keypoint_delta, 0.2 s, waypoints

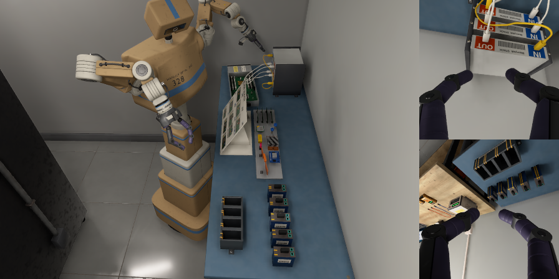R -136 800 815, 43 83 -37, 65 0 76, 25, tips 0 -21 146, 0 21 146. L 282 917 1773, 65 76 4, -14 8 99, 44, tips 0 31 145, 0 -30 146. Base. Camera 1248, -4 69 72, 100 6 0

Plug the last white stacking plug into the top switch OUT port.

done
